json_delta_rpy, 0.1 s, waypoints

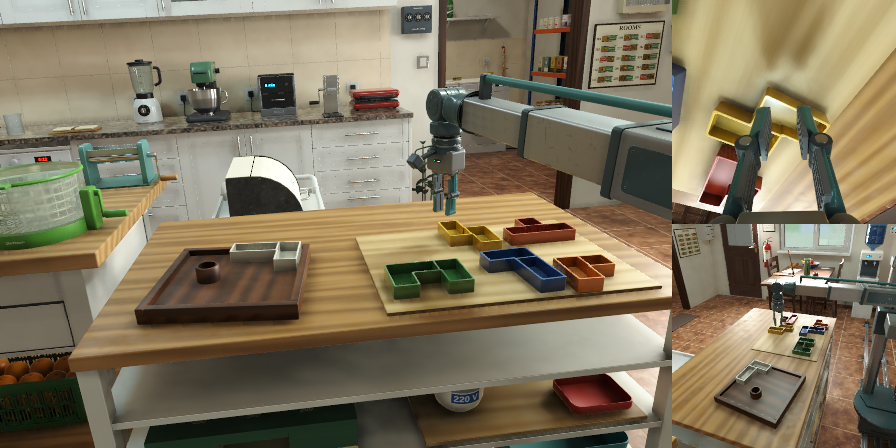R 229 -762 101, 1 0 -100, 50 -87 0, 24. Base. Camera 585 305 453, -9 -94 -33, -99 12 -5

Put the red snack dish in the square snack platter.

{"arm": {"position": {"x": -80.3, "y": -2.0, "z": 0.0}, "rotation": {"roll": 0.2, "pitch": 0.7, "yaw": -11.0}}}
